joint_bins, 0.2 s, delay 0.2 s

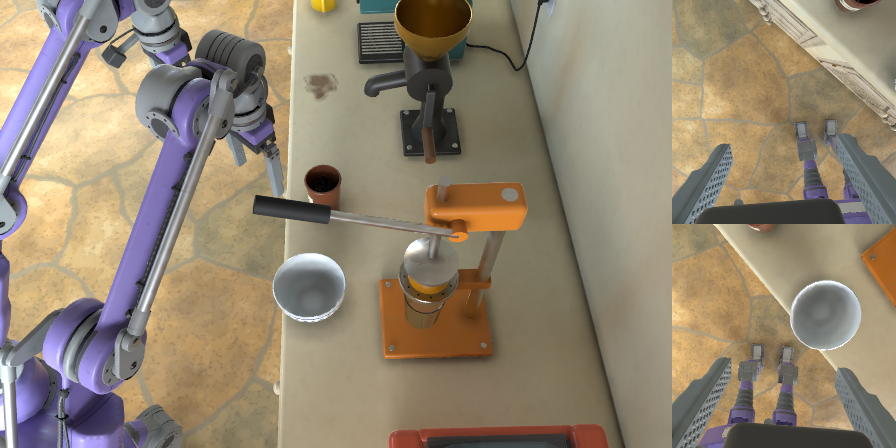R joints -17 23 48 -2 82 17, 469 -43 359, 1 0 -100, 0 -100 0, 80. L joints 0 24 46 0 83 0, 486 177 360, 0 0 -100, 0 -100 0, 80. Torso joints 295. Camera 143 -579 1148, 36 40 -84, 70 -72 -4

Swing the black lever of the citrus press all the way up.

127 126 127 127 129 129 255 128 125 128 128 127 128 255 127
